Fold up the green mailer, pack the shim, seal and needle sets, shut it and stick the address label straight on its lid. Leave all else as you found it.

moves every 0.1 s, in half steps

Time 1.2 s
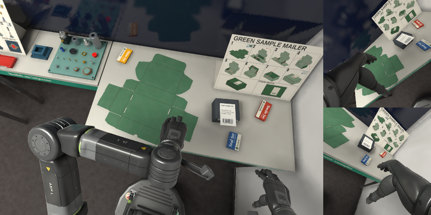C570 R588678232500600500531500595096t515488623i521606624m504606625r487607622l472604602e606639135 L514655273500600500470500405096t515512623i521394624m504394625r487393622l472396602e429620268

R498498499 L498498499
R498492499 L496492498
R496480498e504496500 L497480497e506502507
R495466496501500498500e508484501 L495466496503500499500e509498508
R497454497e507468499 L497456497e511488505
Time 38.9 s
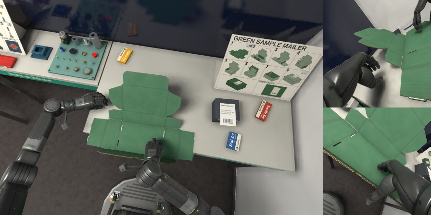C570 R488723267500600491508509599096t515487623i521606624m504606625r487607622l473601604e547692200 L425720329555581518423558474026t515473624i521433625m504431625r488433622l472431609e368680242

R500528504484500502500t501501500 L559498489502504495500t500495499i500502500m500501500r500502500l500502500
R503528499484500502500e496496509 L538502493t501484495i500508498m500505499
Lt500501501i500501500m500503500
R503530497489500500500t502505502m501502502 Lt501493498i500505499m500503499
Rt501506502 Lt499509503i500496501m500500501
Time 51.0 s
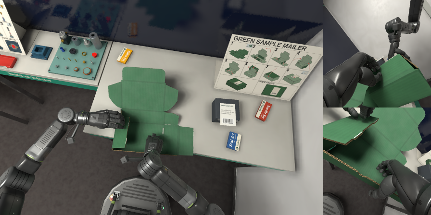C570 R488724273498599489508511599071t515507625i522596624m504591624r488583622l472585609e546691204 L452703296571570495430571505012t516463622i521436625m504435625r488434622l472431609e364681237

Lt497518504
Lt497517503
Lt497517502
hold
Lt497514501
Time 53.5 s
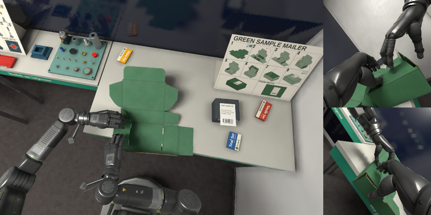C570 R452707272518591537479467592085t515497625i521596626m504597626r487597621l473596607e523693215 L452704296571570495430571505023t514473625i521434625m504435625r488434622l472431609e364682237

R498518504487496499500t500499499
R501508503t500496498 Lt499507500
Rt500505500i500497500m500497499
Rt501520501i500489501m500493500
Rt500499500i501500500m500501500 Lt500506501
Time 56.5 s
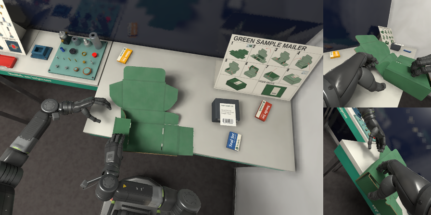C570 R451710273517593532476472593079t515500625i521594625m504594625r487595621l473595607e523693215 L430707313570563465437531429067t515494625i521412626m504412625r487411622l473410609e358672242

L498510519469480502500t500503500l500499500
L498512519469482502500t500503500i500497500m500497500r500497500l500497499
L498510519470482500500l499497499
L498512519469482502500t500503500i500497500m500496500r500497500l499495498
L498512519469480502500l500497499
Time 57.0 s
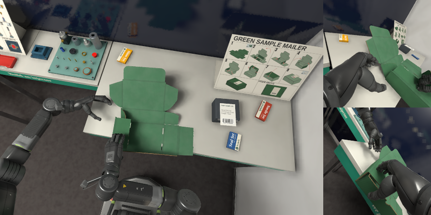C570 R451710273517593532476472593079t515500625i521594625m504594625r487595621l473595607e523693215 L429710318576551460452504413076t515499625i521408626m504407626r487407622l472407608e360671245

L504512521469482502500t500503500i500497500m500497500r500497500l500497499
L524518526473484501500
L548520530478488501500
L566516518488492501500
L568508504e529502513
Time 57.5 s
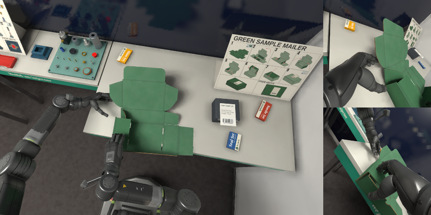C570 R451710273517593532476472593079t515500625i521594625m504594625r487595621l473595607e523693215 L436715325581543459463484409082t515502625i521405626m504404626r487404622l472404606e370671250

L544502495
L514498497500500500500
hold
hold
hold
hold
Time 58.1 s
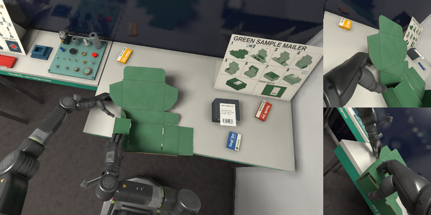C570 R451710273517593532476472593079t515500625i521594625m504594625r487595621l473595607e523692215 L443715324581543460464483408082t515502625i521405626m504404626r487404622l472404606e371671251

L502496496
L502496495
L502496495
hold
L501498498
hold
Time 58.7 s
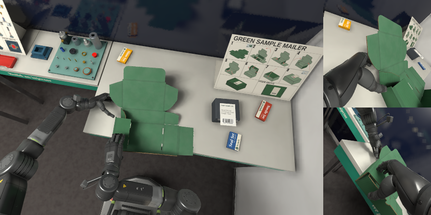C570 R451710273517593532476472593079t515500625i521594625m504594625r487595621l473595607e523692215 L443715324581543460464483408082t515502625i521405626m504404626r487404622l472404606e370671250

L501498494t500502500i500498500m500498500r500498500l500498499
L502498481502498501500
L504498467t500503500i500498500m500498500r500498500l500498499
R505504498 L504496460501498498500
Ri501497500 L504498460501496498500t500501500i499499500r500499500
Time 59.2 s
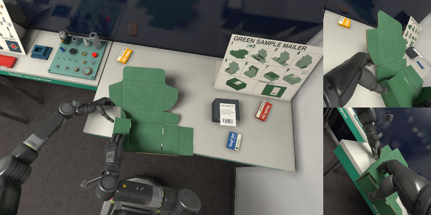C570 R451710273517593532476472593079t515500625i521594625m504594625r487595621l473595607e523692215 L443715317582543462465484408088t515505625i521402626m503402626r487402622l473403606e364672246

R505502498 L503498469i499499499
L503498473
R503502499 L503498477
L503498477i500501500
R503502497i500497501 L504498476
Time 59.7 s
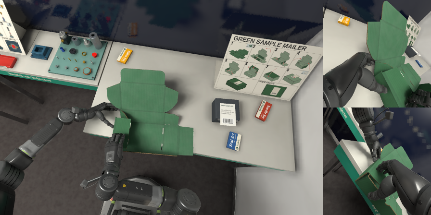C570 R451710273517593532476473593079t515500625i521594625m504594625r487595621l473595607e523692215 L444715311582543463466485407089t515505625i520400625m503402626r487401622l473403606e358673241

L501498477i501502501
R503502497 Li501502501
Li501503501
hold
hold
R504504500498498499500t500502500i500496500m500497500r500497500l500498501 L504498486
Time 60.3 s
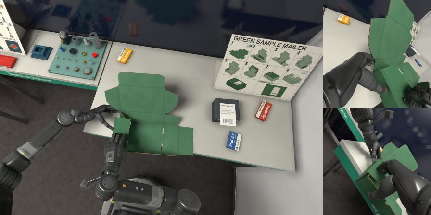C570 R451710273517593532476473593079t515500625i521594626m504594625r487595621l473595607e523692215 L444715309582543463466484407088t515505625i521401625m503402626r487401622l473403606e356673240

R505504502497496501500t500507501m500498500r500495500l500496502 L504498476
R507504503497494501500t501520500i500490501m500495500r500495500 L503498473
R509506504497494503500t501524499i500487501m500493500r500495500l500496501 L504498476500502500500
R508506506496492505500t502530495i499481500m500490499r500496500l500497501 L505498478i500503501
R511508505496490509500t502530492i500477498m500488499r500494500l500495501 L506500481e489494495
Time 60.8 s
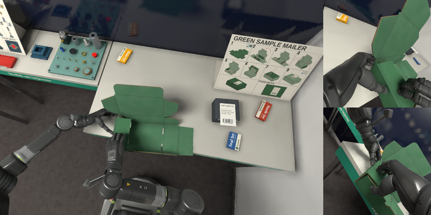C570 R452709275512594532472472592050t516523624i520588626m504586625r488588621l473590609e527692215 L444715303582543463466485407089t515505625i521400625m503402626r487401622l473403606e352672237

R511508505494488513500t501518495i500482498m500493499r500496500 L506500481i499504501
R514508508494488515500t500515496i501480498m500491499r500493500l500493500 L505498483
Rt499507498i501486499m500493500r500489500l500489500 Lm501500500
R507506505497498503500t498502500i501492500m500496501r500489500l500489500 Li500504500
Rt498500500i501495500m500500501 L504500495t501499500i500503500m501501500l499500500
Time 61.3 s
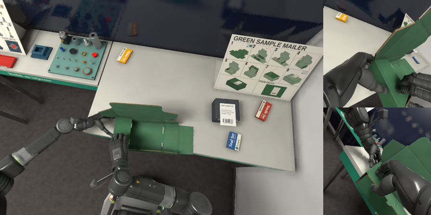C570 R453710275501595531468471590035t518525623i520576625m504573624r488575622l473576610e533691213 L444715300582543463466485407089t514505625i521401625m504400625r487400622l473403606e350671236

Rt498499500i501497500m500502500 Lt501494501i500504501m500502500l500502501
R506508501495500498500t498499500i501498500m500502500 Lt501489502i500506502m500503501
R514514504484504502500t498497500i501501500m500503500r500502500l500503500 L506502501502500501500t501491501i500506501m500503500
R523520508473510506500t498495500r500504500l500505500 L507504503506500501500t501494501i500505501
R528526510468514508500t498490501i500506501m500506501r500510500l500510500e503494508 L509504504509500500500t501492501i500506501m500503500r500502500
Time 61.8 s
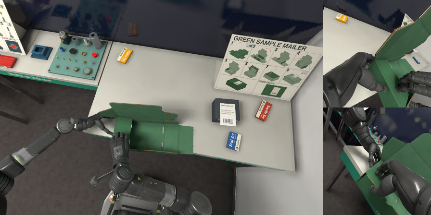C570 R454710276498597523471477593042t517520624i521577625m504577625r488574622l473576610e533691214 L445715301582544464466487407084t514500625i521402625m504401625r487401622l473405607e351672236

R526532509466516507500t498491501i499506501 L508504506510500498500t501494501i500504501
R525542509466518507500t498493500i499506501l500505499 L508504506510498498500t501496500l500501500
R519552506467518510500t499496500i499505501 L508506506509498500500t501498500i500502500
R513562506467520510500i499505502 L507506503509500500500t501499500i500501500
R505570502464522508500t499500500 L507508503510500498500t501499500
